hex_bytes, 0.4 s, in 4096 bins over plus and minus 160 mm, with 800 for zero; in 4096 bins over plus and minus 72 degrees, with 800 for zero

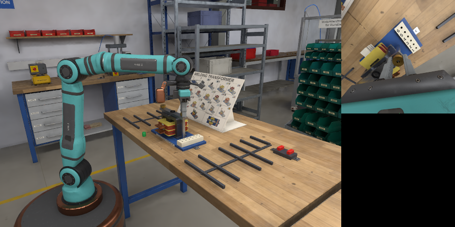R 50 351 1068, 0 100 0, 11 0 -99, 27. Base. Camera 495, -1 31 95, 100 3 0

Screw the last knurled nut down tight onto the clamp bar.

801805801800800800A96800800800
